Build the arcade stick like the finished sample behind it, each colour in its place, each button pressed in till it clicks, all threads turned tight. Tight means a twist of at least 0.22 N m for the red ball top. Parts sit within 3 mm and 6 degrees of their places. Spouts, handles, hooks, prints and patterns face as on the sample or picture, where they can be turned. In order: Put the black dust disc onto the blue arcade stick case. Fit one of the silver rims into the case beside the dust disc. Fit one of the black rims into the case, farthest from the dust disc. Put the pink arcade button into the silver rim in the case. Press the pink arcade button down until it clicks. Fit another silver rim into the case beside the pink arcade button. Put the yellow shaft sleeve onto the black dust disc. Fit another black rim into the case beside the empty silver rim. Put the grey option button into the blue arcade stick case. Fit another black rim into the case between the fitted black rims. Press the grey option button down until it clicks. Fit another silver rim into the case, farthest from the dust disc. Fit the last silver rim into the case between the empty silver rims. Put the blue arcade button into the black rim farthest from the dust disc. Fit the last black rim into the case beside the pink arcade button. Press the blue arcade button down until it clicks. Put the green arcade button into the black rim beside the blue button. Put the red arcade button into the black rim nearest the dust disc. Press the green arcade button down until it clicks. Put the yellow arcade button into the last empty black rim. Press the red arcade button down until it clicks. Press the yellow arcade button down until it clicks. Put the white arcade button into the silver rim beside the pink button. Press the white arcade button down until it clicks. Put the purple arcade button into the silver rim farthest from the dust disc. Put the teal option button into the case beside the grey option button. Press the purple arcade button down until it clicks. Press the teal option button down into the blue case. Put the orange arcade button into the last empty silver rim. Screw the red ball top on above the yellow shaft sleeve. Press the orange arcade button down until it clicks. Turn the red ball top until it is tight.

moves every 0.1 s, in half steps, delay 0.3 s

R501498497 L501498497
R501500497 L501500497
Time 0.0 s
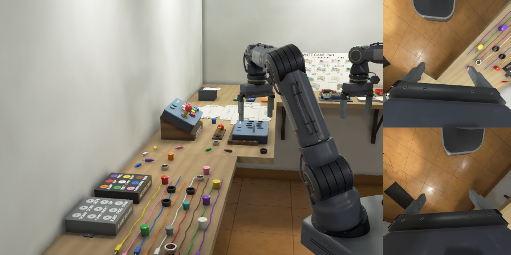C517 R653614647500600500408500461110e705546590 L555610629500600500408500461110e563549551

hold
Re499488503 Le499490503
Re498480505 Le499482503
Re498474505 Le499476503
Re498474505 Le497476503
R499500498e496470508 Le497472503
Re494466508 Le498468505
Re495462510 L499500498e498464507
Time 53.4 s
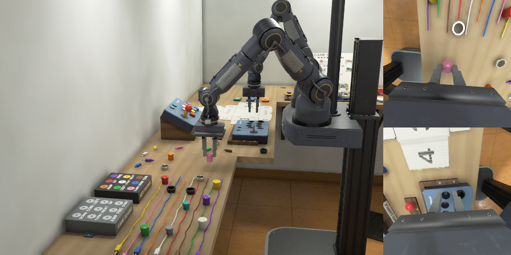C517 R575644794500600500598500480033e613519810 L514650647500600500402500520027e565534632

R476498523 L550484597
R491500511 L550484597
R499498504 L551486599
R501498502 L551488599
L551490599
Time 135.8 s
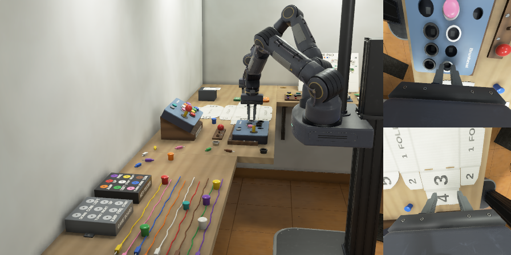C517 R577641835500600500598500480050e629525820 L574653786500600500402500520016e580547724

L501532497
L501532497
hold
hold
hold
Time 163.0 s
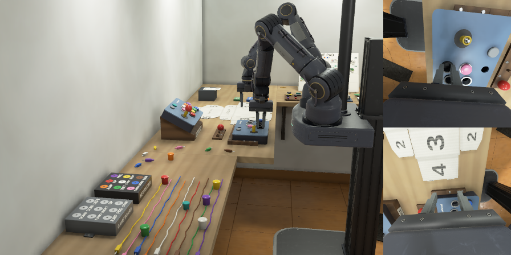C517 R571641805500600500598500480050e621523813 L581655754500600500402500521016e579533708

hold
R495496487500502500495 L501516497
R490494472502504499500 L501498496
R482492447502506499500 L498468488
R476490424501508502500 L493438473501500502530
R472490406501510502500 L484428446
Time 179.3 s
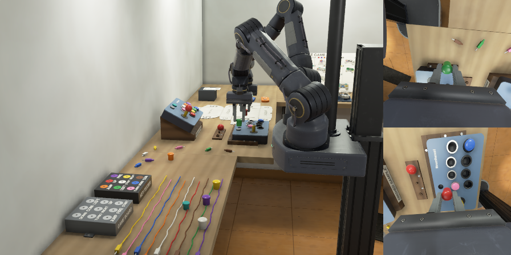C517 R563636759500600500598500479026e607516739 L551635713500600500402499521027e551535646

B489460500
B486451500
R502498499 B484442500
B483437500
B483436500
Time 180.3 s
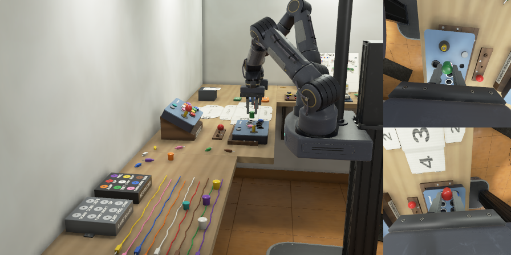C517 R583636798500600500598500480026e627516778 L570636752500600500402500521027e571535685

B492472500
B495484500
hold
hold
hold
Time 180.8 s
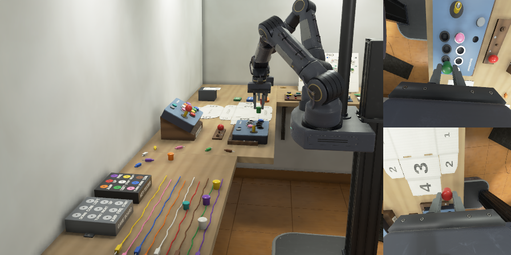C517 R593636820500600500598500480026e638516799 L581636773500600500402500521027e582535706

hold
hold
hold
hold
hold
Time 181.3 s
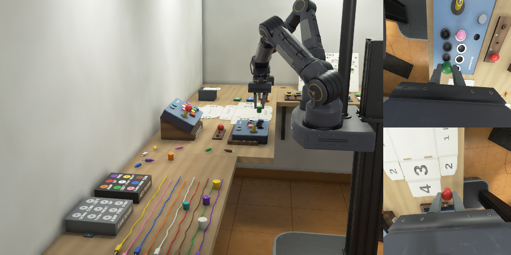C517 R594636821500600500598500480026e639516800 L582636774500600500402500521027e583535707

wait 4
L503506497
L503518497
L503532497
L503542497
L502542495
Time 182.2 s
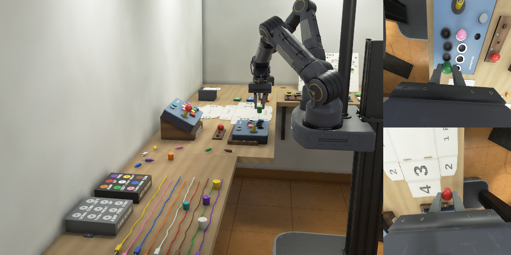C517 R594636821500600500598500480026e639516800 L582637774500600500402500521027e583535707

L501534497
L501522497
L502512499
L501508497
L501508497
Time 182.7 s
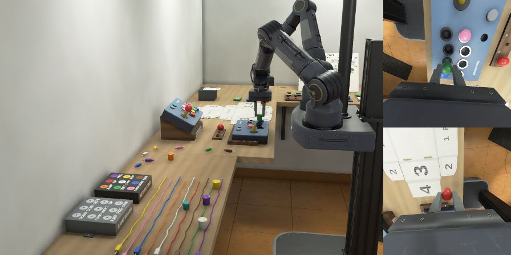C517 R594636821500600500598500480026e639516800 L582646774500600500402500521027e582540711

L501510497
L501512497
L501512497
L501512497
L501516497
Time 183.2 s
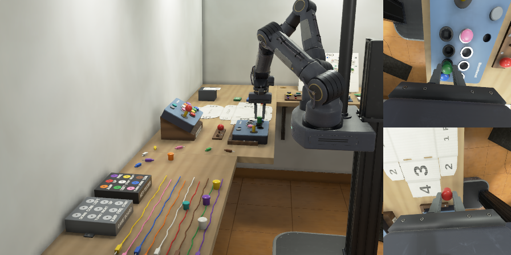C517 R594636821500600500598500480026e639516800 L582649774500600500402500521027e582541712

L501516497
L501516497
L501514497
hold
hold
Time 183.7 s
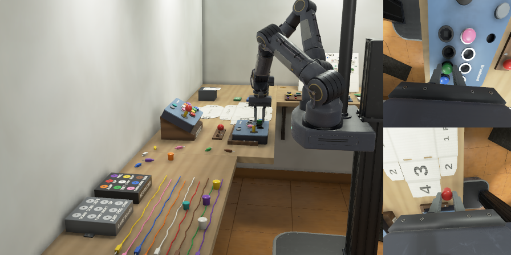C517 R594636821500600500598500480026e639516800 L582653774500600500402500521027e581544713

L503504497498500501510
L503504497500500500508
L503504497500500500500
hold
hold
hold
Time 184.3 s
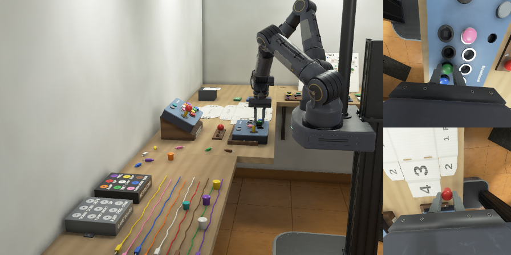C517 R594636821500600500598500480026e639516800 L582654774500600500402500520027e581544714

L502496499
L501488497
L502480499
L502478499
L501480504
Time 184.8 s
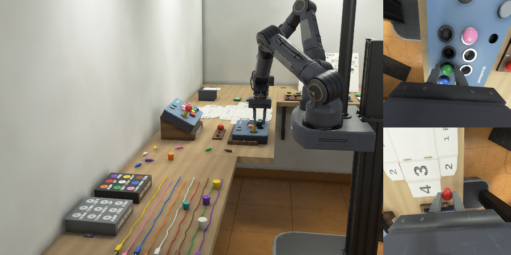C517 R594636821500600500598500480026e639516800 L582655774500600500402500520035e581545714

hold
hold
hold
L501498497500500500466
hold
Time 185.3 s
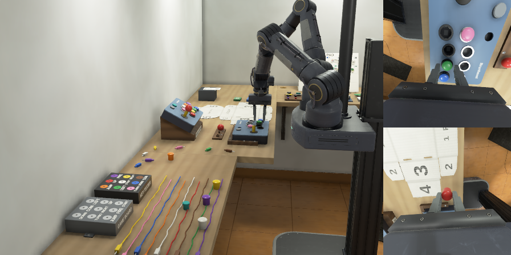C517 R594636821500600500598500480026e639516800 L582651774500600500402500520035e582543713

L501498497
hold
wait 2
L501504497
L501514497
L501524497
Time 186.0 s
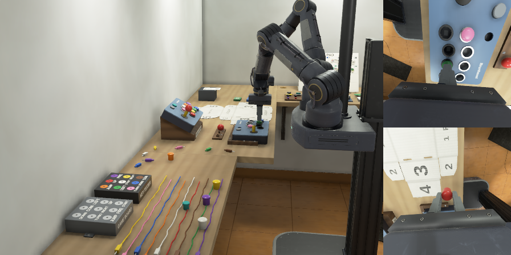C517 R594636821500600500598500480026e639516800 L582651774500600500402500520000e582543713

L501528497
L501534497
hold
hold
hold
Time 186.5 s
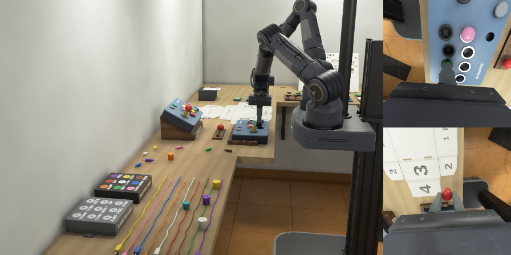C517 R594636821500600500598500480026e639516801 L582652774500600500402500520000e582544714

hold
R498498488 L501518497
R495496472 L501502496
R489494449 L498480488
R487492426 L493456475500500500540
R485494408 L484450448502500499540
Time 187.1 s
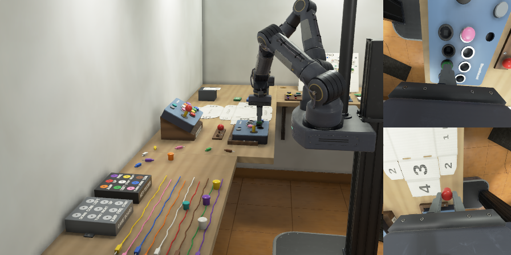C517 R594636819500600500598500480026e639516800 L582652774500600500402500520000e582544714

R484498398 L475462422502500499540
R481502395 L465474404500500500540
R482506398 L463478399498500501540
R482508398 L464482394500500500536
R481512396 L463484392
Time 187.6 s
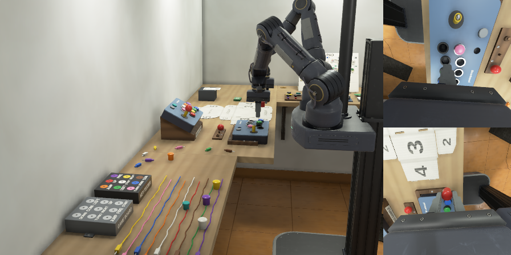C517 R589635798500600500598500480026e637514796 L578644762500600500402500521004e579535704

R481514396 L462492390
R483518400 L461500393
R484520406 L463504392
R486520416 L463508392
R489516432 L462510390
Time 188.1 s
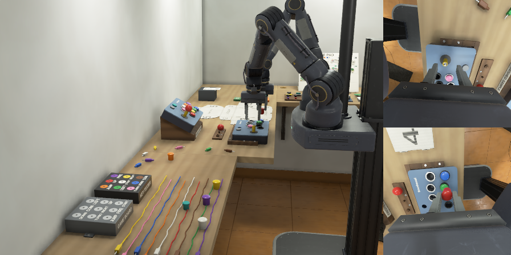C517 R584638772500600500598500480026e625515794 L567640735500600501402500521047e575525683

R493510454 L462510395
R497506473 L462508395
R497504486 L463510392
L463510392
L462510395
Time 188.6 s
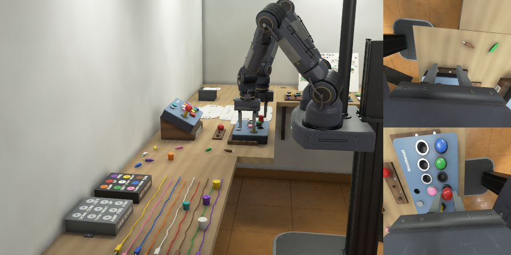C517 R581643755500600500598500480026e610518786 L557643707500600501402500521047e573522663

L461510393
L464510394
L462508395
L462508395
L462510395
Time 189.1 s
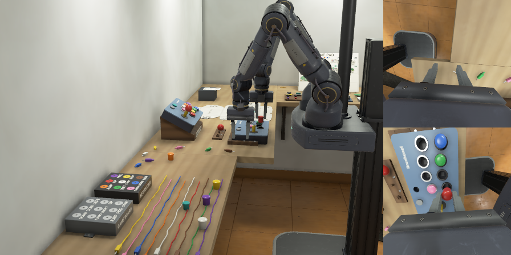C517 R580643754500600500598500480026e608518785 L547645680501600501402500521047e574523645

L464510394
L464510394
L462510397
L461510393
L462510395
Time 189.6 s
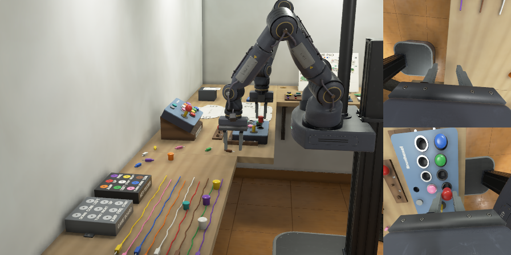C517 R580643754500600500598500480026e608518785 L536648652500600501402500520047e576526629

L463512392
L464514396
L464514400
L466512406
L473510422
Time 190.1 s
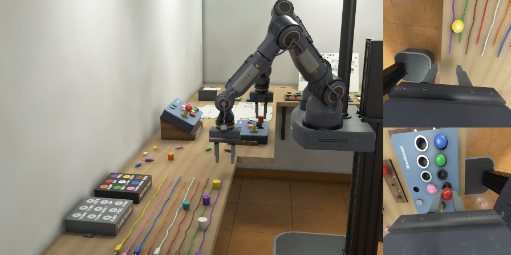C517 R580643754500600500598500480026e608518785 L526651624501600501402500521047e577532617

L480506443
L490502470
L495500485
hold
hold
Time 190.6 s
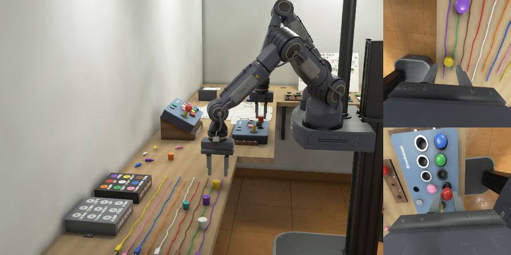C517 R580643754500600500598500480026e608518785 L518654604500600501402500521047e575541608

hold
hold
hold
R503500503 L504498505
hold
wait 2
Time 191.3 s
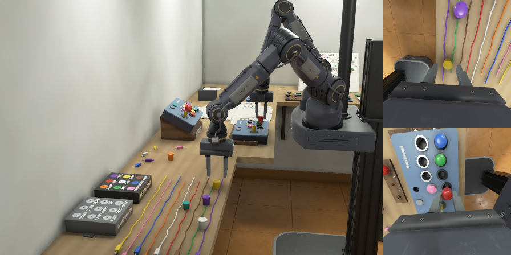C517 R580643754500600500598500480026e608518785 L518655603500600500402500521047e575542608

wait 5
R503506501 L499506504
R501512502 L498518507498498501500
R501518502 L500528506
R501520502 L499532504
R503520501 L501524502
R503516501 L503514501501500502460
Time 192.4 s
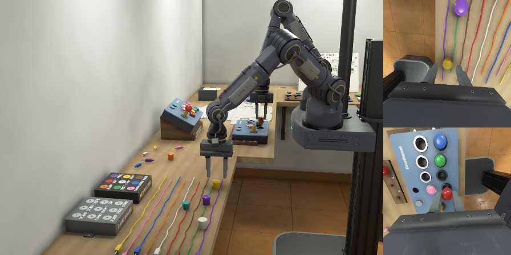C517 R581644754500600500598500480026e607519785 L518657604500600500402500520047e574543608

R503514501 L503502501501500502460
R503512501 L503498501500500500460
R503512501
R503512501 L503498501500500500460
R503514501 L503498501500500500471
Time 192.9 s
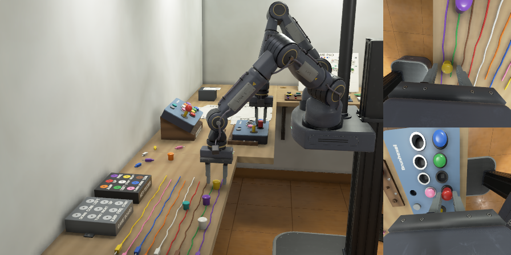C517 R580649754500600500598500480026e602521783 L518662604500600500402500520047e572546607

R503518501
R503516501
R503514501
R503508501
hold
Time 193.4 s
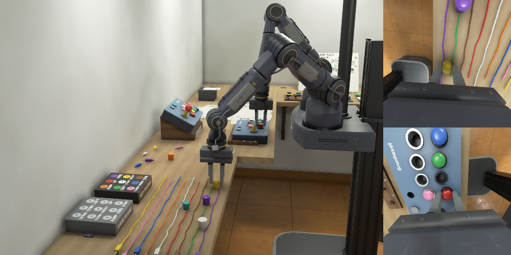C517 R580653754500600500598500480026e598523782 L518662604500600500402500520027e572546608

hold
R503502501500500500510
R503502501500500500508
hold
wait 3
R503496501
